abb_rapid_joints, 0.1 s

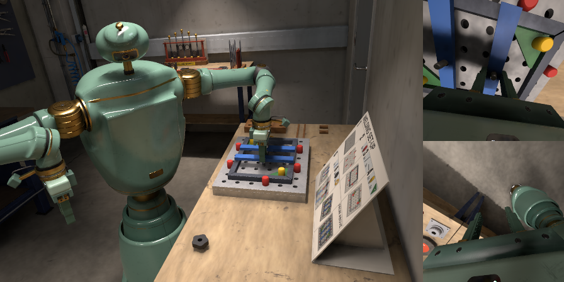R joints 88 84 -67 131 -126 122 96, 366 -359 172, 1 0 -100, -100 1 -1, 50. L joints 91 74 -88 124 116 -103 119, 404 330 82, -1 0 -100, 58 -81 -1, 30. Torso joints 259. Base. Camera 1194 -438 674, -75 51 -42, 60 79 -10
T_ROB_R: MoveAbsJ [87.7,83.9,-66.5,131.3,-126.5,121.6,96.2], vmax, fine, tool0;
T_ROB_R: g_MoveTo 49.8;
T_ROB_L: MoveAbsJ [91.4,74.0,-88.5,124.5,115.9,-103.1,118.7], vmax, fine, tool0;
T_ROB_L: g_MoveTo 29.6;
Set_torso [258.6];
Set_base [0.0,0.0,0.0];

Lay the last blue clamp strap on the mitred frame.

T_ROB_R: MoveAbsJ [87.7,84.0,-66.5,131.3,-126.4,121.5,96.2], vmax, fine, tool0;
T_ROB_L: MoveAbsJ [90.8,73.8,-88.6,124.3,115.0,-102.5,118.4], vmax, fine, tool0;
T_ROB_L: g_MoveTo 19.7;
